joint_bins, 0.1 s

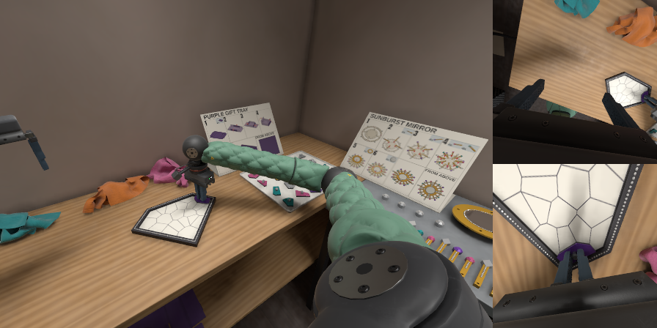R joints 46 63 -42 111 -105 102 -61, 695 -440 33, -1 1 -100, 99 16 -1, 11. L joints 105 25 -89 92 -77 96 -112, 788 -10 294, 0 0 -100, 0 -100 0, 110. Torso joints 546. Base. Camera 124 -71 551, 59 -64 -49, -74 -68 1

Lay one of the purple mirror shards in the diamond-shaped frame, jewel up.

128 128 128 128 128 128 128 1 128 128 128 128 128 128 128 255 128 128 128 128
